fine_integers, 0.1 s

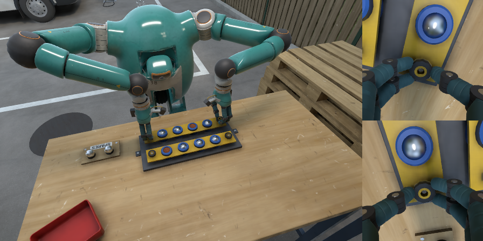R 366 -105 907, 0 -1 -100, 99 -15 0, 20, tips 0 -18 144, 12 18 146, -12 19 146. L 363 205 906, 0 1 -100, -97 -24 0, 19, tips 0 18 144, 12 -19 146, -12 -18 145. Base. Camera 923 -73 1493, -70 14 -70, 24 97 -5
36593,-10465,90669,23767,20402,-77,1970,0,-1831,14397,1151,1805,14550,-1152,1893,14599,36325,20450,90630,-24690,19366,79,1944,0,1781,14372,1152,-1934,14573,-1152,-1811,14540,0,0,0

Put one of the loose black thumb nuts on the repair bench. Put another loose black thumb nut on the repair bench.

36480,-10660,90769,19468,24603,-147,470,0,368,13397,1151,-95,13850,-1152,-107,13799,36319,20350,90729,-27941,14304,89,412,0,-919,12972,1152,466,13573,-1151,389,13640,6,-3,-1
